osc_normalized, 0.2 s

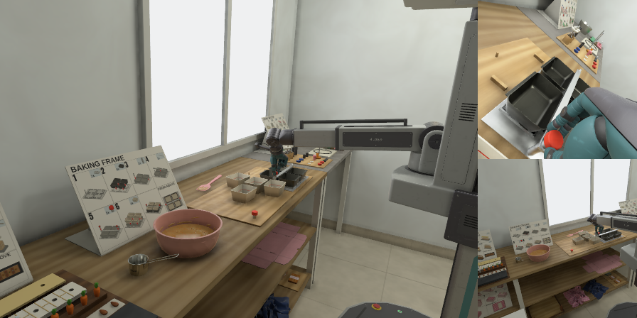R 705 93 90, 1 1 -100, 30 -95 -1, 17, tips 13 31 122, 24 63 123, 6 64 123, -8 28 64, -17 31 57. Base. Camera -222 1418 570, 64 -72 -25, -74 -67 4

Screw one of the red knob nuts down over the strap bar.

[0.002, 0.000, 0.000, -0.005, 0.008, -0.549, 0.96, 0.009, -0.005, 0.006, 0.000, 0.000, 0.000, 0.000, 0.000, 0.000, 0.000, 0.000, 0.000, 0.000, 0.000, 0.000, 0.000, 0.000, 0.000]
